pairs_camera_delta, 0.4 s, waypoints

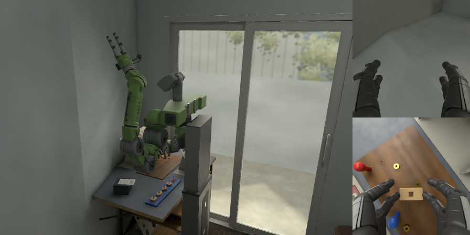R -102 332 2472, 30 84 45, 51 26 -82, 69, tips 18 -43 147, 18 42 147, -18 33 150, -18 -34 151. L -311 -367 1419, -48 -81 33, 4 35 94, 126, tips 18 74 147, 18 -74 147, -18 -74 147, -18 74 147. Base. Camera 1099, 2 -96 -28

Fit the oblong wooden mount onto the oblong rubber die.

R: position x=-10 y=+47 z=-48 rotation rx=+0.1 ry=-1.6 rz=-1.7 grip=+1 thumb thumb_x=+0 thumb_y=+0 thumb_z=+0 index index_x=+0 index_y=+0 index_z=+0 middle middle_x=+0 middle_y=-12 middle_z=-2 ring ring_x=+0 ring_y=+12 ring_z=-1 | L: position x=+1 y=+0 z=-1 index index_x=+0 index_y=+0 index_z=+0 middle middle_x=+0 middle_y=+0 middle_z=+0 ring ring_x=+0 ring_y=+0 ring_z=+0 | base forward=+0 left=+0 turn_left=+0.0
